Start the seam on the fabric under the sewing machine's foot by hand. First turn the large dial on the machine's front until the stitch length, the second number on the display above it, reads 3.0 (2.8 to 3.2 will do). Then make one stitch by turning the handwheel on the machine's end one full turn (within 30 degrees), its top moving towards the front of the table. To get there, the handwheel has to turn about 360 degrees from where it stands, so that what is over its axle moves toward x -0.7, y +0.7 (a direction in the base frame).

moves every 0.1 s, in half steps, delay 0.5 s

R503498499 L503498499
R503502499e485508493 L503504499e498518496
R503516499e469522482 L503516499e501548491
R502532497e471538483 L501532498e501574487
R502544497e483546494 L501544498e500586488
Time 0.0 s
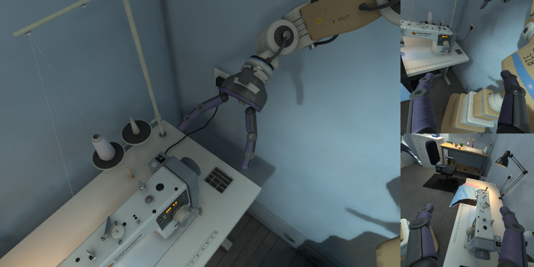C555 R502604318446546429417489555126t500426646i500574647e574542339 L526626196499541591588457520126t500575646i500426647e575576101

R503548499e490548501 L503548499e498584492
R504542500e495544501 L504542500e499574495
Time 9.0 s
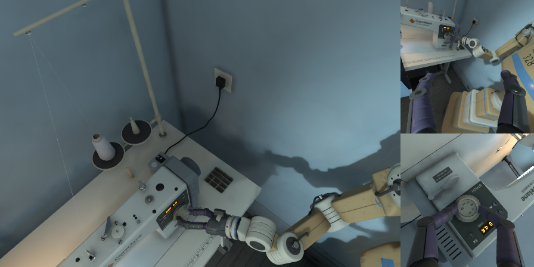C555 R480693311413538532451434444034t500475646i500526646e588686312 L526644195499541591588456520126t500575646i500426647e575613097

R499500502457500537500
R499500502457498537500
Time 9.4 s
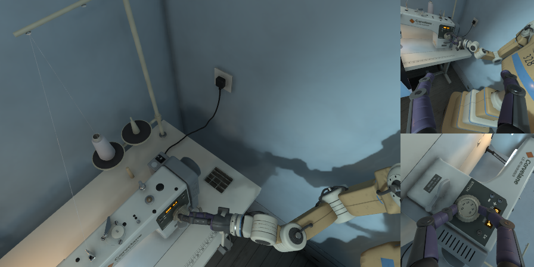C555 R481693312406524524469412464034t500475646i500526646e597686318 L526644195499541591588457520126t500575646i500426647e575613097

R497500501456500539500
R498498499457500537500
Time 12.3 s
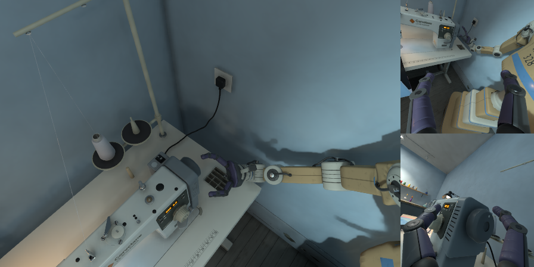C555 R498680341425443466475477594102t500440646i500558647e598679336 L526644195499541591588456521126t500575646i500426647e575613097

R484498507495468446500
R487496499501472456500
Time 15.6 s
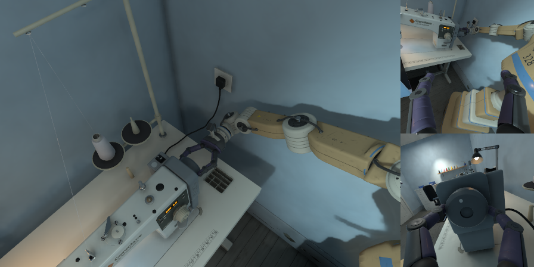C555 R484684349435500424426524563074t500454646i500544646e566649355 L526644196499541591588457521126t500575646i500426647e575613097

R505496496568500578500
R505496496567500580500
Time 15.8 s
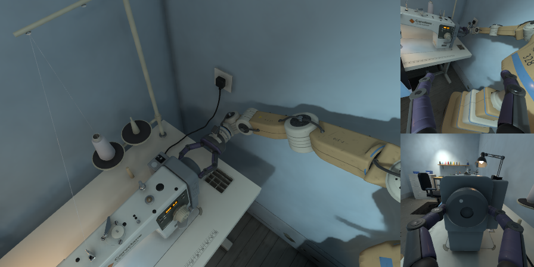C555 R484684349434500425425493566074t500454646i500544646e568649356 L526644196499541591588457521126t500575646i500426647e575613097

R505496496568500581500
R505496496568502578500
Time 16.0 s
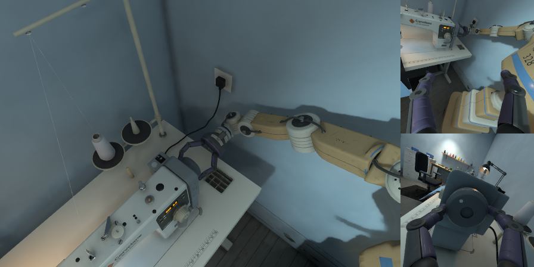C555 R484684349434500425433455559074t500454646i500544646e569650356 L526644196499541591588457521126t500575646i500426647e575613097

R505496496566500577500
R505496496568500578500e489504491
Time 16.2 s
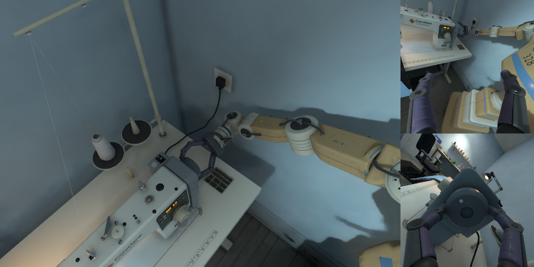C555 R484684349434500424451424543074t500454646i500544646e568652354 L526644196499541591588457520126t500575646i500426647e575613097

R505498496567500580500e502500501
R504498498568500578500
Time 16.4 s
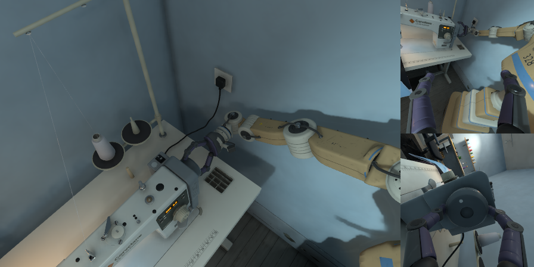C555 R484684349435500424477405520074t500454646i500544646e567653352 L526644196499541591588457521126t500575646i500426647e575613097

R504496498568500578500e497500498
R504496498568502578500e503500502
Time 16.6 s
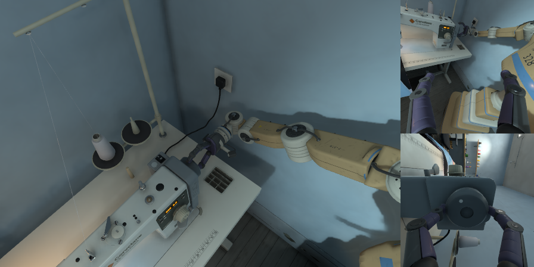C555 R484684349434500425506400495074t500454646i500544646e565654350 L526644196499541591588456521126t500575646i500426647e575613097

R504496498568502578500e500500500
R503496499568502578500e497500498
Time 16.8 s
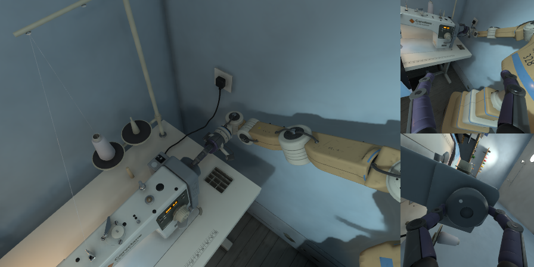C555 R484684349434500425535411470074t500453646i500544646e564655349 L526644196499541591588456521126t500575646i500426647e575613097

R503496499568502578500i500460490e498500499
R503496499568502578500e498500499
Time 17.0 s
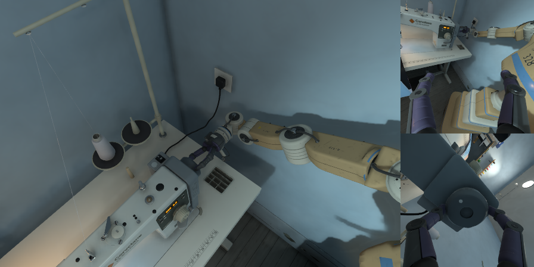C555 R484684349434499424558435450074t500453646i500544646e564655349 L526644196499541591588457521126t500575646i500426647e575613097

R503496499568502578500e498500499
R503494499567502580500e500500500
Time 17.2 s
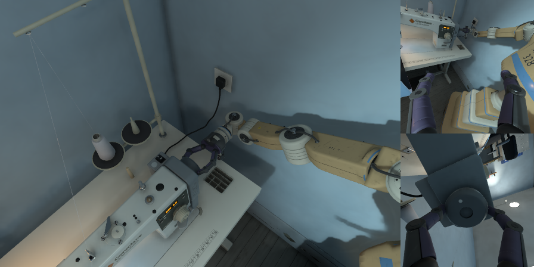C555 R485684349435499424572469438074t500453646i500543646e565655349 L526644196499541591588456521126t500575646i500426647e575613097

R503494499567500580500
R504494498565500578500e497500498
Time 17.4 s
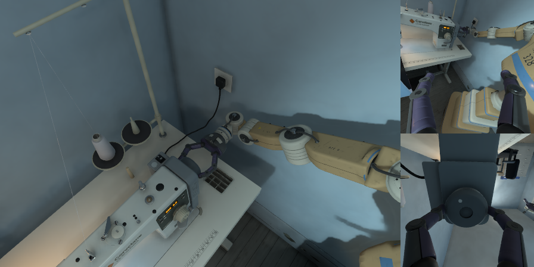C555 R485684348435499424575508435074t500453646i500543646e564655349 L526644196499541591588456521126t500575646i500426647e575613097

R504494498567502580500e507500504
R504492498567502580500
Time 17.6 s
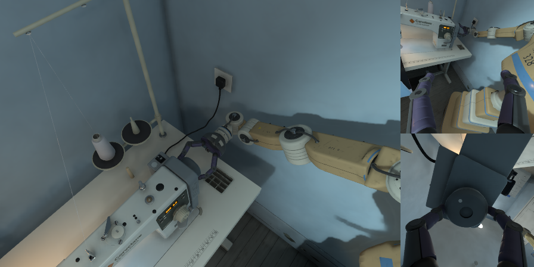C555 R485684348435500424567545442074t500453646i500543646e564655349 L526644196499541591588457521126t500575646i500426647e575613097

R504492498567502580500e498500499
R504494498565500578500
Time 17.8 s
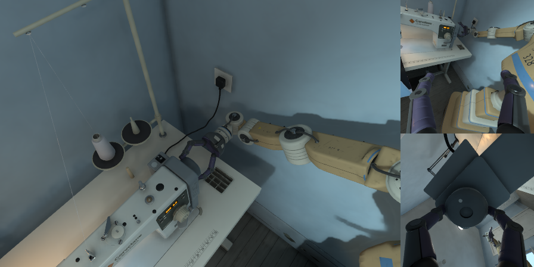C555 R485684349435500424549576458074t500453646i500543646e564655349 L526644196499541591588456520126t500575646i500426647e575613097

R505494496566500577500e498500499
R505492496559500568500
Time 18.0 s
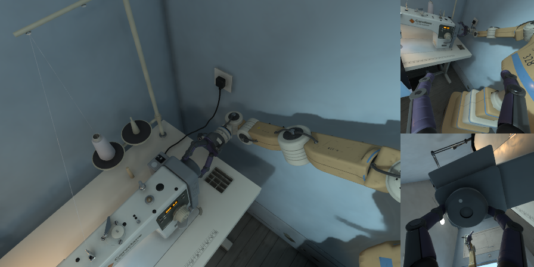C555 R485685349435500424523595480074t500453646i500543646e564655349 L526644196499541591588456521126t500575646i500426647e575613097

R505494496552500561500e501500503
R505494496536500545500
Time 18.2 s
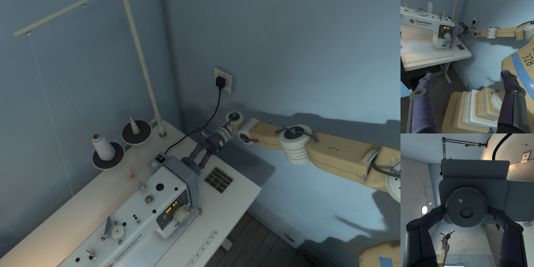C555 R484684349434500425494600505074t500453646i500544646e564655349 L526644196499541591588457521126t500575646i500426647e575613097

R505494496521500527500
R505494496512500512500
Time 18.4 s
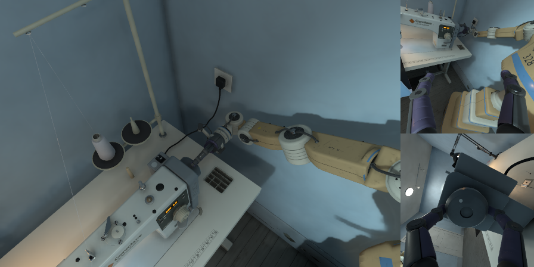C555 R484684349434500425465589530074t500453646i500544646e563655349 L526644196499541591588457521126t500575646i500426647e575613097

hold
hold
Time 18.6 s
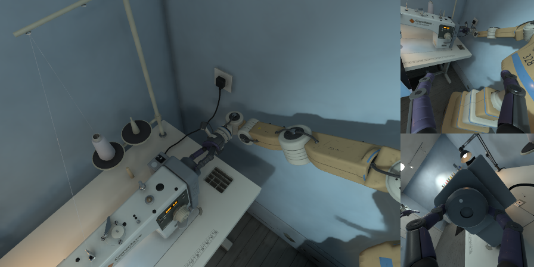C555 R484684349434500425445568548074t500454646i500544646e564655349 L526644196499541591588456521126t500575646i500426647e575613097

Rt500519498i500468494
Rt500506500i500489499
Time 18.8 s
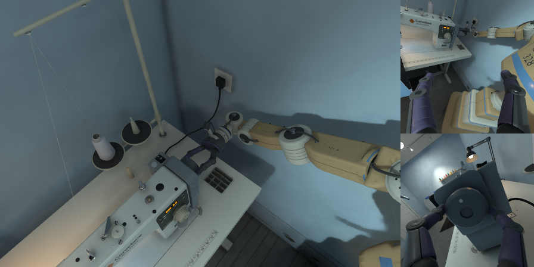C555 R484684349434500425434549557074t500454646i500544646e564655349 L526644196499541591588456521126t500575646i500426647e575613097

Rt500499500i500501500
Rt500497500i500503500
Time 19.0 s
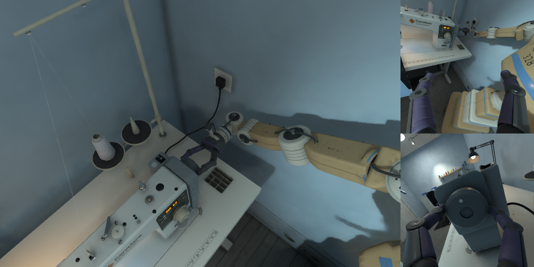C555 R484684349434500425432543560074t500454646i500544646e564655349 L526644196499541591588456521126t500575646i500426647e575613097

Rt500495500i500504500
Rt500489500i500510500
Rt500492500i500511500
Ri500507500
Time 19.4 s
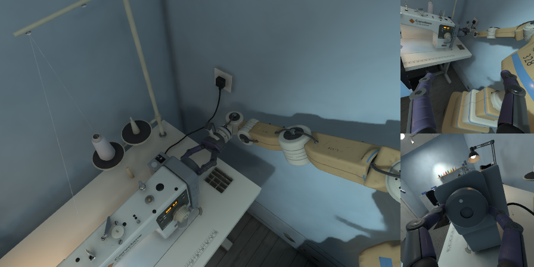C555 R484684349434500425432543560074t500453646i500545646e564655349 L526644196499541591588457521126t500575646i500426647e575613097

Ri500502500
Ri500499500
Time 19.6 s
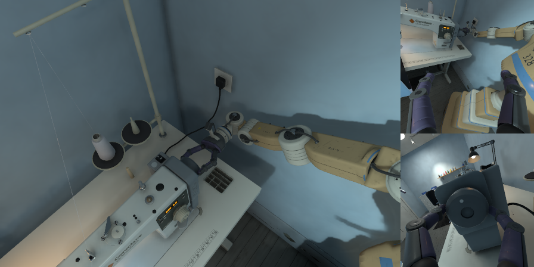C555 R484684349434500425432543560078t500452646i500547646e564655349 L526644196499541591588457521126t500575646i500426647e575613097

R505494499t500501500
R510492503499500502500
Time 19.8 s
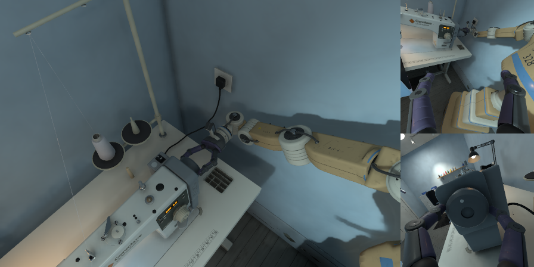C555 R485684349434500425432543560086t500448646i500550646e564655349 L526644196499541591588457520126t500575646i500426647e575613097

R513486510499504506500
R512472514496510511500
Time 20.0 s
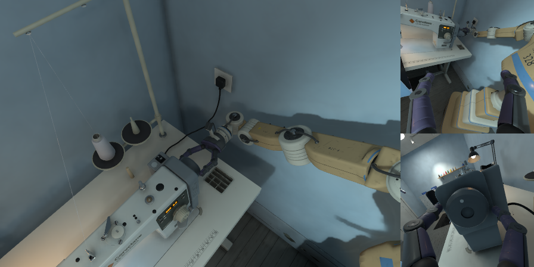C555 R484684349434500425432543560098t500443646i500557647e564655349 L526644196499541591588456520126t500575646i500426647e575613097

R511454516494514517500
R507438516492516521500e532506517
R504424516490518524500
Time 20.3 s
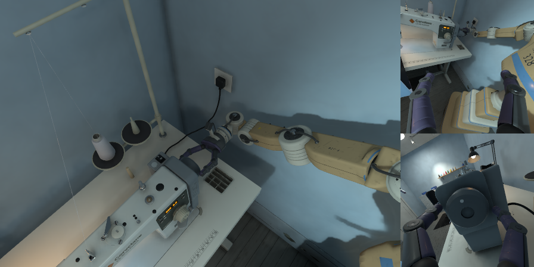C555 R485684349434500425432543560097t500443646i500557647e564655349 L526644196499541591588456520126t500575646i500426647e575613097

R499416513491518523500
R494412510492516521500
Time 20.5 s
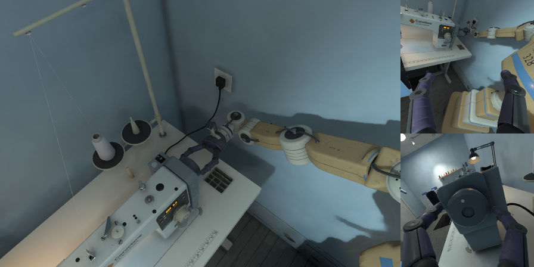C555 R486683350433498426432542560096t500444646i500556647e565655349 L526644196499541591588456520126t500575646i500426647e575613097

R491420507495510516500
R492430502497506510500
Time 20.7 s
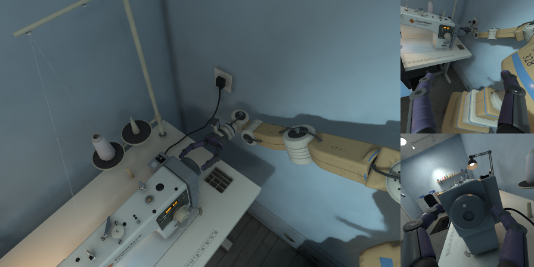C555 R486679352430493429433539563096t500444646i500556647e568656351 L526644196499541591588456520126t500575646i500426647e575613097

R494450499497504505500e510470522
R497468498e511480516
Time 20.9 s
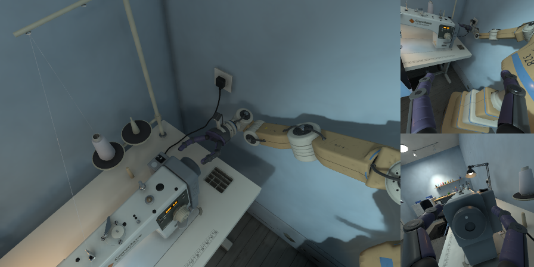C555 R486671355426485434434536566096t500444646i500556647e572656353 L526644196499541591588456520126t500575646i500426647e575613097

R501484498
hold
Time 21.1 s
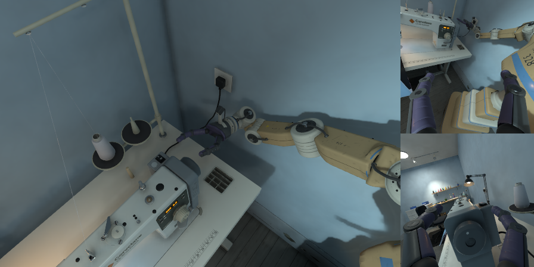C555 R485662356423478440436532569096t500444646i500556647e574654356 L526644196499541591588457520126t500575646i500426647e575613097

hold
hold
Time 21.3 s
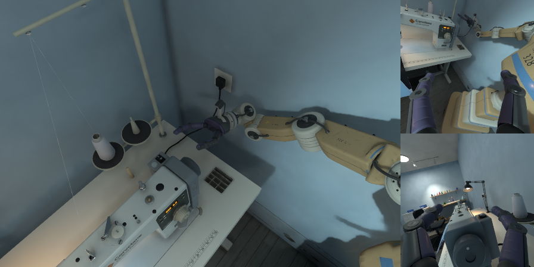C555 R484654357423475442436531571096t500444646i500556647e575650359 L526644196499541591588456520126t500575646i500426647e575613097

hold
hold
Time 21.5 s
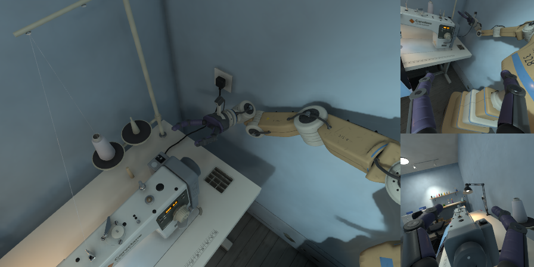C555 R483651357423473442436531571096t500444646i500556647e576647361 L526644196499541591588457520126t500575646i500426647e575613097

hold
hold
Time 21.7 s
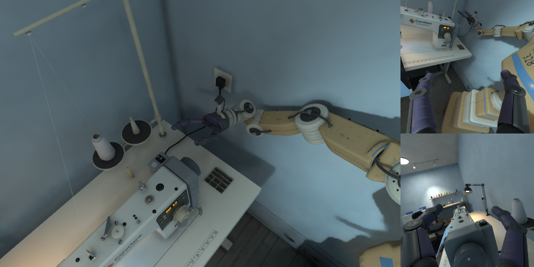C555 R483650357423473443437531571096t500444646i500556647e577647361 L526644196499541591588457520126t500575646i500426647e575613097

hold
hold
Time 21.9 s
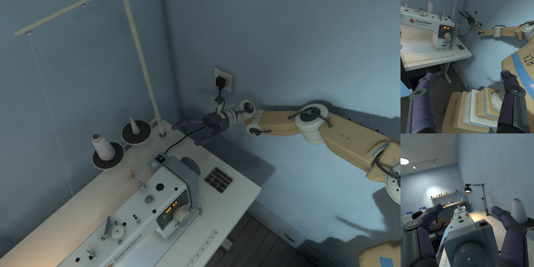C555 R483651357423473443437531571096t500444646i500556647e577647361 L526644196499541591588456521126t500575646i500426647e575613097

hold
hold
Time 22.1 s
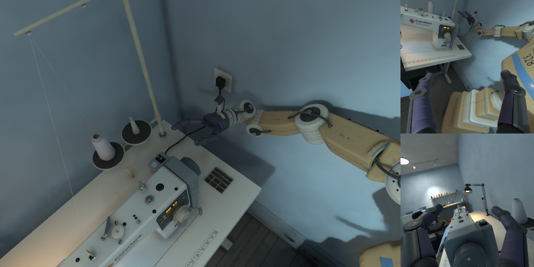C555 R483651357423473443437531571096t500444646i500556647e577647361 L526644196499541591588457521126t500575646i500426647e575613097

hold
hold
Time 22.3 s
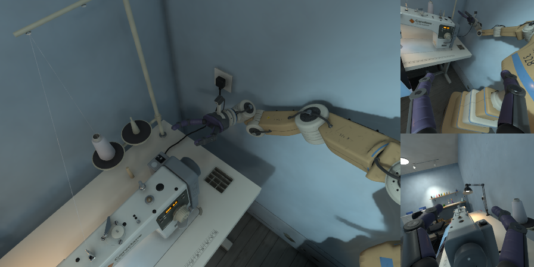C555 R483651357423473442437531571096t500444646i500556647e577647361 L526644196499541591588457521126t500575646i500426647e575613097

done
